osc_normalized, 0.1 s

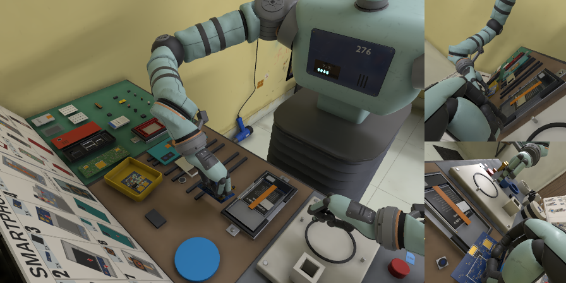R 516 -61 66, 1 3 -100, 1 100 3, 0, tips 15 31 90, 15 47 91, 6 38 53. L 437 134 81, 2 -44 -90, -16 88 -44, 0, tips 18 -37 67, 15 -40 105, 5 -37 62. Base. Camera 804 197 537, -56 -52 -64, -69 73 1

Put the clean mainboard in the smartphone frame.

[-0.018, 0.098, -0.009, 0.000, 0.000, 0.000, 1.00, 0.000, 0.000, 0.000, 0.000, 0.000, 0.000, 0.000, 0.000, 0.000, 0.000, 0.000, 0.000, 0.000, 0.000, 0.000, 1.00, 0.000, 0.000, 0.000, 0.000, 0.000, 0.000, 0.000, 0.000, 0.000, 0.000, 0.000, 0.000]
